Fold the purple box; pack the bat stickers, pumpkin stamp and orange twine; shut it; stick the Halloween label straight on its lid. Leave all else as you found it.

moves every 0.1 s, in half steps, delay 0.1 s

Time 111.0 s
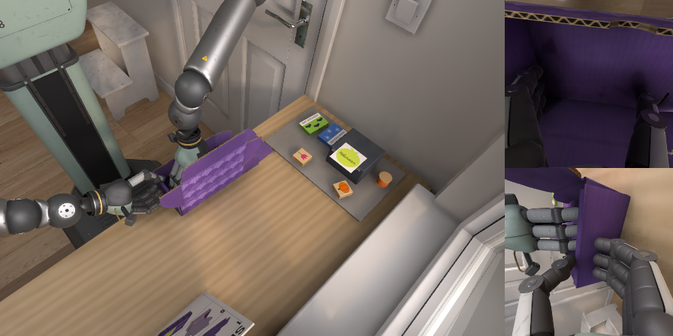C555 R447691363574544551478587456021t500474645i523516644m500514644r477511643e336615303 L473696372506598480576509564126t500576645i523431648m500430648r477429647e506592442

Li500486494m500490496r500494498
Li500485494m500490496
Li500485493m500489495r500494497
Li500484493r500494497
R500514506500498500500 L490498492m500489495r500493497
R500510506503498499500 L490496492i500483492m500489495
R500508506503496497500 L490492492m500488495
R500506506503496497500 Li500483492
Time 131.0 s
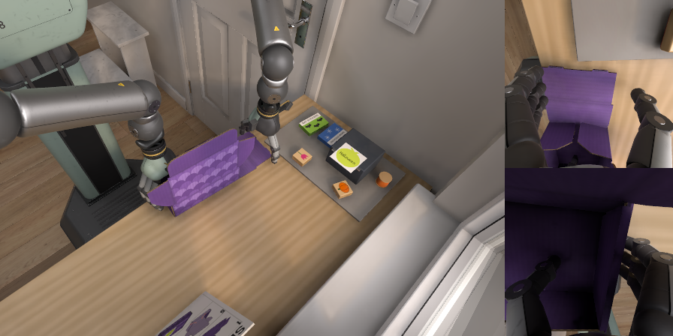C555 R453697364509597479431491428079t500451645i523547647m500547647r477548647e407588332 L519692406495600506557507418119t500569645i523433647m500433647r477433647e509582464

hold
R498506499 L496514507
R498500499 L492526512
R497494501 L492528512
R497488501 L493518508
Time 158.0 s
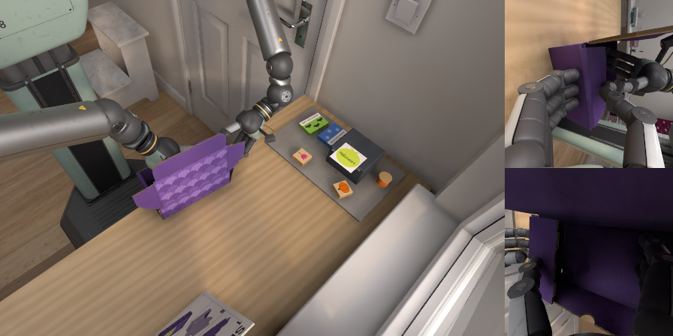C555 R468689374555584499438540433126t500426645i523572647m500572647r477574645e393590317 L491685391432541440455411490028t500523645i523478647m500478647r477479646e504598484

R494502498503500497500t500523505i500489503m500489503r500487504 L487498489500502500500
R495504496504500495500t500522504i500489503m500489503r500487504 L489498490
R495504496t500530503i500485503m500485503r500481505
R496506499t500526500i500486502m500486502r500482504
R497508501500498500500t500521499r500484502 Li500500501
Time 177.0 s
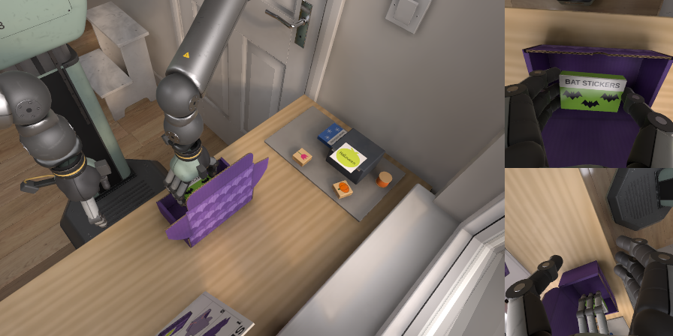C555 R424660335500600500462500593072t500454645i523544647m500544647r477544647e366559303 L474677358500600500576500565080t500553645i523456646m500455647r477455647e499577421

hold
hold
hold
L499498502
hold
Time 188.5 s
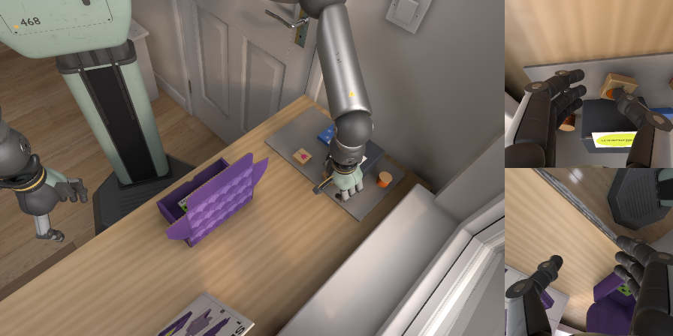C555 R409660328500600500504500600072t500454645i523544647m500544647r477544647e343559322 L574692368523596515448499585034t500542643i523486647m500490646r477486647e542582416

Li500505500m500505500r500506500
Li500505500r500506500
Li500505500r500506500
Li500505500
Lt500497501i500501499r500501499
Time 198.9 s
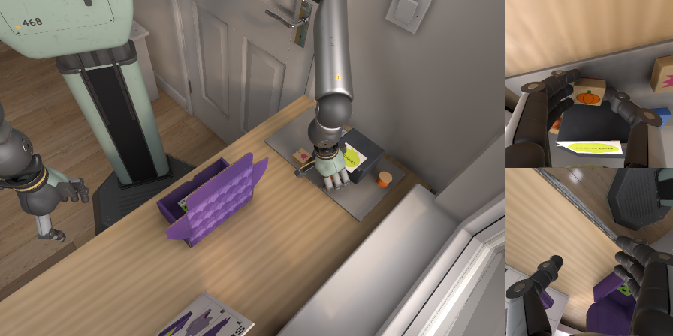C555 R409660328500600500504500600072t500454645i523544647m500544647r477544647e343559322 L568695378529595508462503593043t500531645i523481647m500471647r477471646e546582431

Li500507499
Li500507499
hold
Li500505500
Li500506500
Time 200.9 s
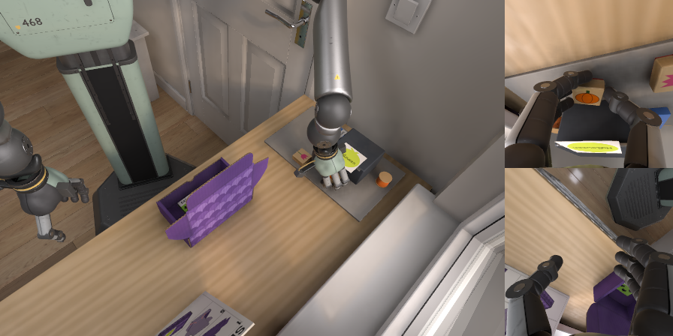C555 R410660328500600500504500600072t500454645i523544647m500544647r477544647e343559322 L567694378530595509462503593040t500528644i523495645m500471647r477472646e546582431

L476454484
L466448483502502501500m500507499
L459448491504514506500t500497500i500499501m500506499r500499500
L457450503509528511500
L455456523516544516500
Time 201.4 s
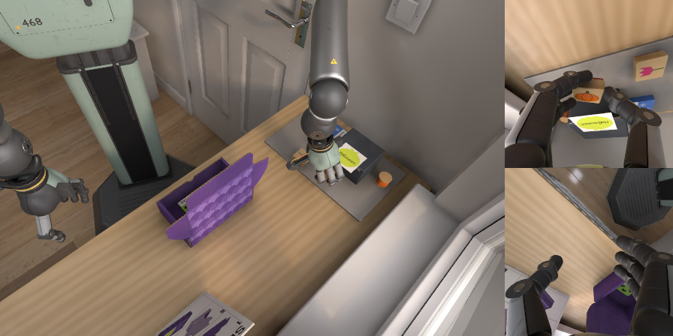C555 R409661328500600500504500600072t500454645i523544647m500544647r477544647e343559322 L560682375528596509469500595040t500528645i523495646m500471647r477475646e546579432

L451458535521556519500t500495499i500501500m500507499r500501500e501482517
L439464539523562520500t500494499i500502499e501484515
L426472541522564518500t500493498m500508498e499488504
L406482543523564512500t500492498i500502499r500502500e499484489
L392488541521564507500t500491498i500502499m500509498r500503499e495476465
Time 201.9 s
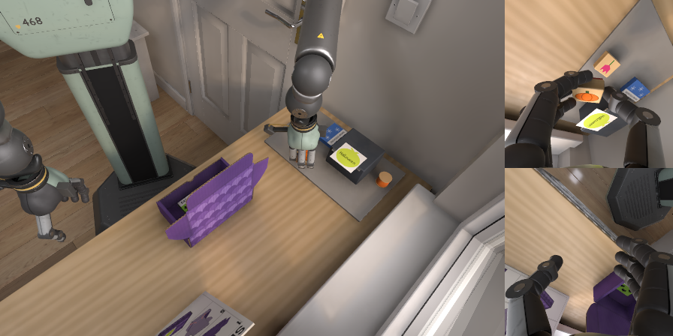C555 R410660328500600500504500600072t500454645i523544647m500544647r477544647e343558322 L543673384519597514524481595039t500527645i523496645m500471647r477475646e547575438

L387492531518560504500e491474443
L387494512511550504500t500491498i500502499m500510498r500505499e487478424
L385498479499536502500m500511498e475468397
L388500449489520503500e466468390
L398498433482510503500e463480400
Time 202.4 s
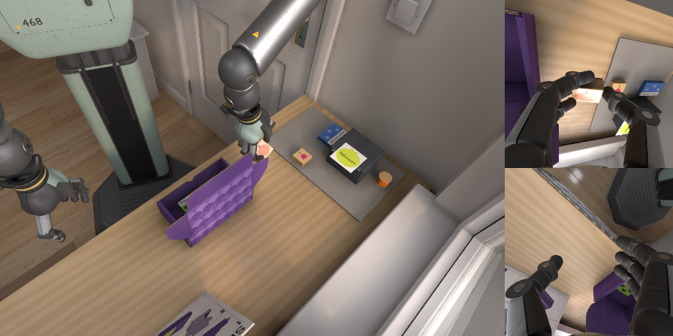C555 R409660328500600500504500600072t500454645i523544647m500544647r477544647e343559322 L513672386524596512564475572038t500527645i523498644m500471647r477475646e543568421

L403502429480508502500t500493498m500509498r500504499e456494402
L419506427479508501500t500492498m500510498r500505499e460502417
L427510426478506503500m500509498r500504499e462508431
L434512424477504505500m500510498r500505499e461512439
L434514424475504505500t500491498
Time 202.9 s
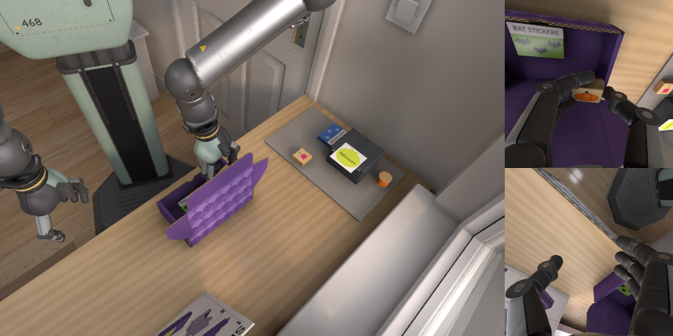C555 R409660328500600500504500600072t500454645i523544647m500544647r477544647e343559322 L490674365522597493570489571037t500527645i523498644m500472647r477475646e532566396

L435512422476504503500i500501500
L439510428478504503500
L462506456
L487500487
Lt500492498r500504499
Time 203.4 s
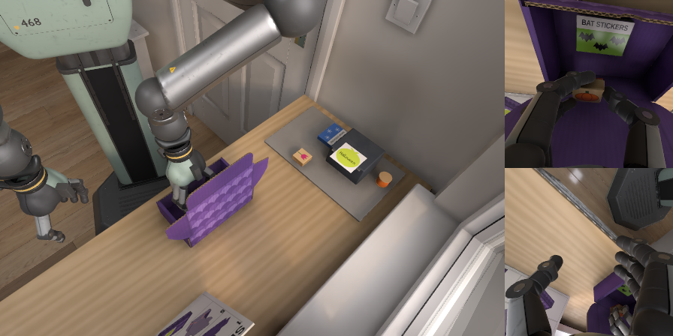C555 R409661328500600500504500600072t500454645i523544647m500544647r477544647e343558322 L476677348519595477572502570038t500527645i523499644m500471647r477476646e522570383

L501498504498500499500t500494499i500499501m500509498r500503499
hold
Lm500510497
hold
hold
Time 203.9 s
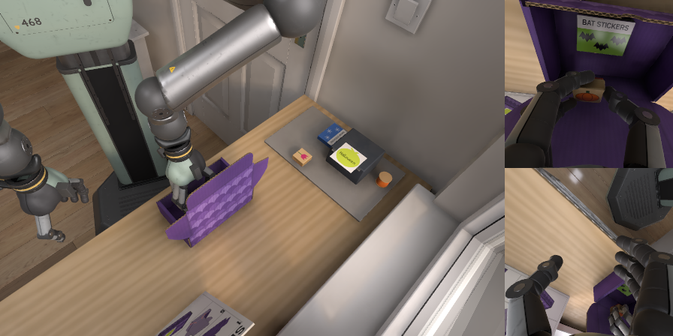C555 R409660328500600500504500600072t500454645i523544647m500544647r477544647e343558322 L476677348520595476572503570039t500528645i523498645m500471647r477476646e522570383

L502498501
hold
hold
hold
L502522501496508499500
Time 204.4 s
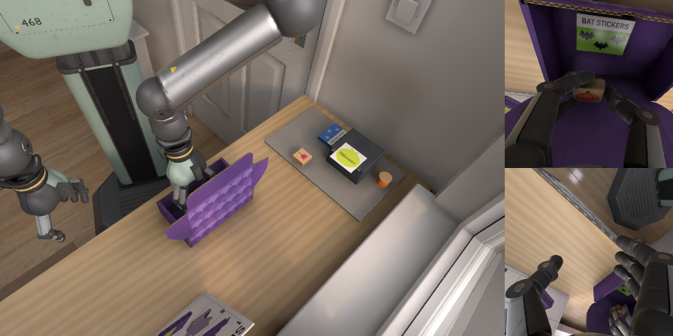C555 R409660328500600500504500600072t500454645i523544647m500544647r477544647e343558322 L477677348520595476572503570039t500528645i523498645m500471647r477476646e522570383

L503544499493514496500e499530496
L504552499e496534492
L503550499498504499500t500491498m500510498e499534497
L503546499t500492498
L501534498m500509498r500502500
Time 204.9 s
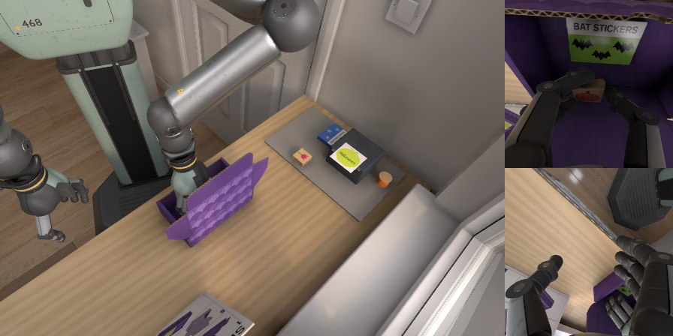C555 R409661328500600500504500600072t500454645i523544647m500544647r477544647e343559322 L478689347519594472576503564039t500528645i523498645m500471647r477476646e522577382

L502526501
L503522499t500494499m500507499r500501500
L502512501t500498500m500503500
L500502500t500501500m500499500r500500499
Li500499500r500499500
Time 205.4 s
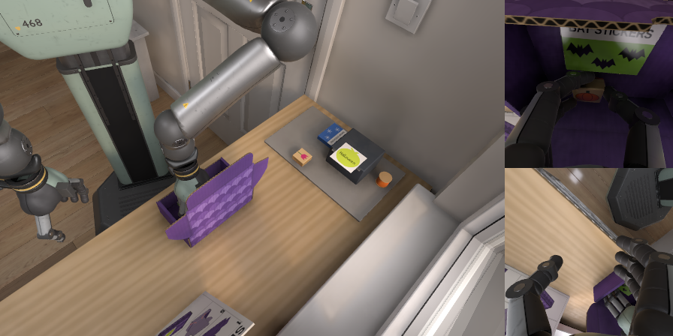C555 R409660328500600500504500600072t500454645i523544647m500544647r477544647e343559322 L478695346519594472576504564041t500528646i523498645m500470647r477476646e522582382

Lt500501500i500498500
Lt500501500m500499500r500498500
Lt500503500i500496500m500497500r500496500
Lt500507499i500490500m500494499r500491500
Lt500509499i500483501m500491499r500489500
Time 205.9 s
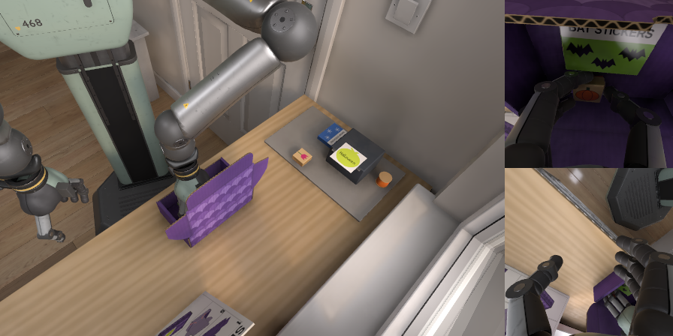C555 R409660328500600500504500600072t500454645i523544647m500544647r477544647e343559322 L479695346519594472576504564045t500531646i523495645m500468647r477473646e522582382

Li500480501
Lt500504500i500481502m500496500
Lt500501500i500483501m500499500r500499500
Lt500499500i500488500m500502500
Lr500501501
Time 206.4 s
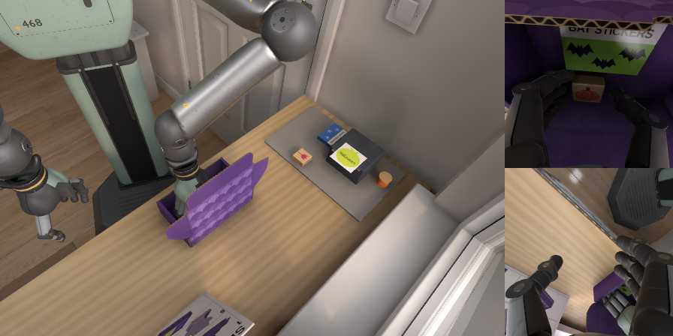C555 R409660328500600500504500600072t500454645i523544647m500544647r477544647e343559322 L478695346519594472576504564060t500538645i523470647m500460646r477464646e522582382

Lm500503500
Lm500503500
hold
L499494504m500502500
L496468507
L494440513503498499500
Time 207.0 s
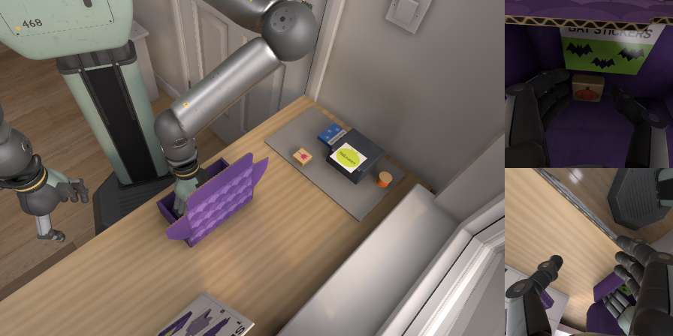C555 R409661328500600500504500600072t500454645i523544647m500544647r477544647e343559322 L478694347519594472576503564056t500537645i523465646m500464646r477465647e522582382

L496420524515496501500e497440497
L505416535525492500500
L533434559526490498500
L563458584524492497500
L582476598522492497500
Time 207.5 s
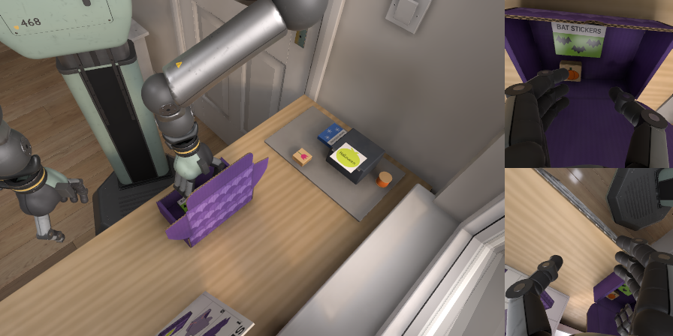C555 R409661328500600501504499600072t500454645i523544647m500544647r477544647e343559322 L483676358521597488573492568055t500537645i523465646m500465646r477465647e524568386

L589482601522492497500e558486588
L596486594520494496500e554492598
L599488585520496496500e550498605
L606492574520498498500e541502608
L614492562520498498500
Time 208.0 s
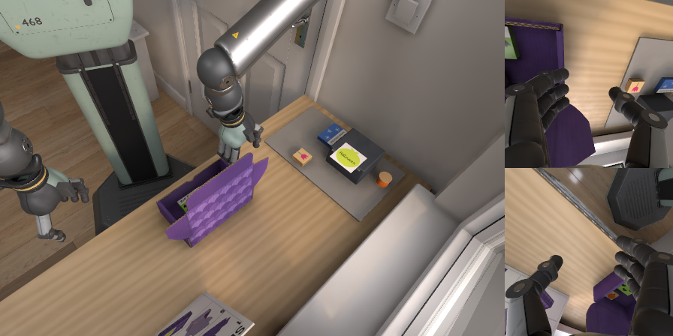C555 R409660328500600500504500600072t500454645i523544647m500544647r477544647e343558322 L509672383524597508569478569055t500537645i523465646m500465646r477465647e540566412

L621492541
L625492517504502499500
L632492501500504500500
L633492486496504501500
L635490481496504501500
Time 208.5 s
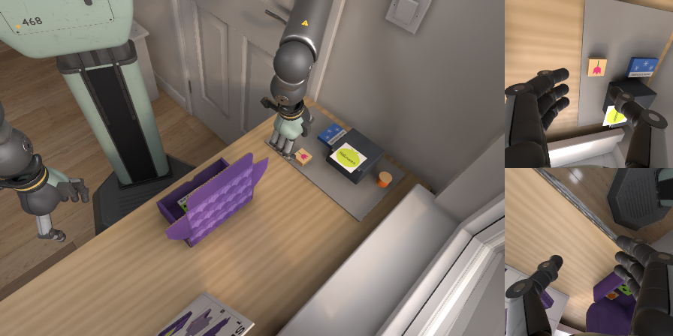C555 R410660328500600500504500600072t500454645i523544647m500544647r477544647e343558322 L544670389522596514570474567055t500537645i523465646m500465646r477465647e546570440

L633490478494502500500i500499500
L628494476494498500500
L622498474491494501500t500501500i500498500m500499500r500499499
L621502470491490501500
L615506470492488499500t500502500m500498500r500498500
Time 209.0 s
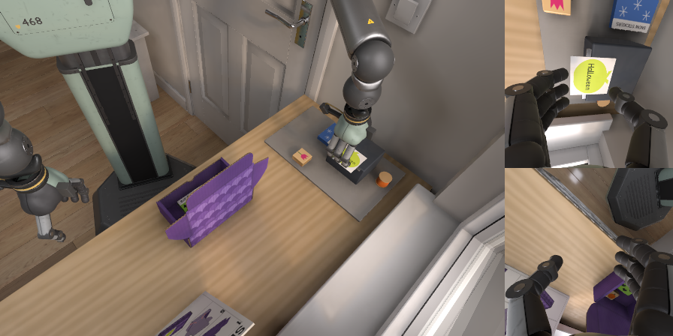C555 R410660328500600500504500600072t500454645i523544647m500544647r477544647e343558322 L579670383519598509569480570055t500537645i523464646m500464646r477465647e547572443

L609506468490486499500i500498500
L604504471489486501500
L566500479r500499500
L522498490
L499496497499500497500
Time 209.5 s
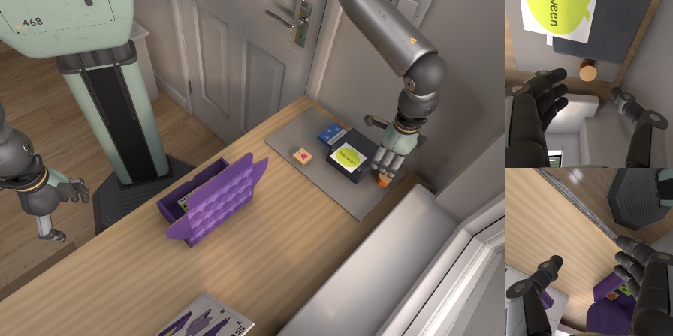C555 R410661328500600500504500600072t500454645i523544647m500544647r477544647e343558322 L604671377516599505562486577058t500539645i523462646m500463646r477463647e545574426

hold
hold
L498500499
L504508499t500499500r500501500
L518528504500498500500t500495500i500502500m500502500r500502500e493534468
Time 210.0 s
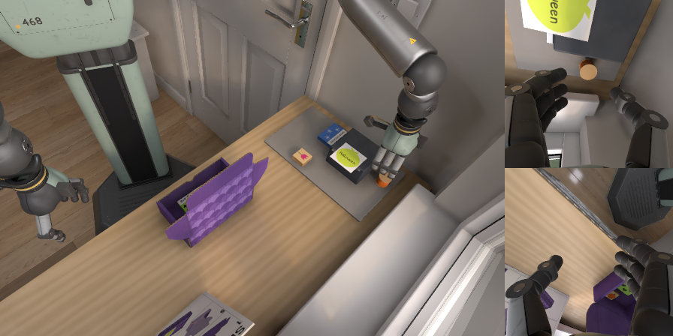C555 R410660328500600500504500600072t500454645i523544647m500544647r477544647e343558322 L604672376517598504562486577058t500539645i523462646m500463646r477462647e545574425

L523548506t500499500i500500501m500500501r500501500
L515560507i500501500m500501500
L503550503
L497526501i500501500
L496504501
